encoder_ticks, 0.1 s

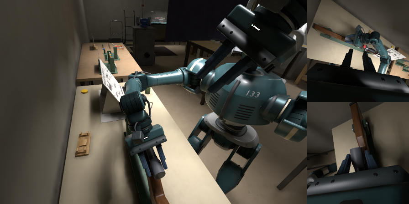R joints 85 29 -72 84 -76 75 -9, 520 -19 215, 1 58 -81, 89 -37 -25, 42. L joints 128 23 -76 76 -65 93 55, 454 32 509, 32 -41 -86, -22 -91 35, 30. Torso joints 332. Base. Camera 727 153 629, -59 -59 -55, -74 67 7
3015,2379,1227,3007,1184,2905,1944,42,3508,2315,1180,2909,1309,3109,2672,30,332,0,0,2048

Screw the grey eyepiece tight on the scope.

2979,2338,1264,2866,1325,2983,1912,42,3508,2315,1180,2909,1309,3109,2672,30,332,0,0,2048
